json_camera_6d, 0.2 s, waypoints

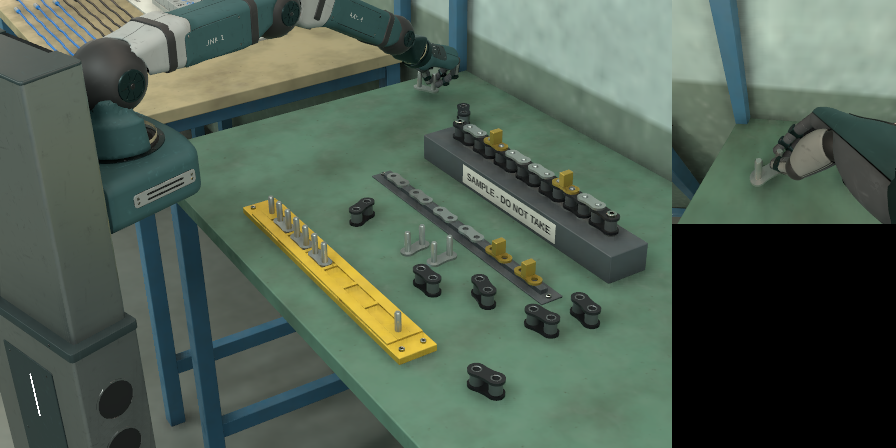R 205 -304 2317, -7 41 91, 98 -14 14, 3, tips 15 38 124, 21 57 126, 4 54 126. Base. Camera 950, -5 -86 -50
{"arm": {"position": [0.205, -0.304, 2.317], "rotation": [-0.190, -0.900, 0.393, 0.979, -0.145, 0.141], "gripper": 0.003, "thumb": [0.015, 0.038, 0.124], "index": [0.021, 0.057, 0.126], "middle": [0.004, 0.054, 0.126]}, "base": [0.000, 0.000, 0.000]}

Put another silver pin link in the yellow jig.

{"arm": {"position": [0.204, -0.308, 2.315], "rotation": [-0.189, -0.899, 0.395, 0.980, -0.144, 0.141], "gripper": 0.000, "thumb": [0.016, 0.046, 0.122], "index": [0.021, 0.052, 0.124], "middle": [0.004, 0.051, 0.124]}, "base": [0.000, 0.000, 0.000]}
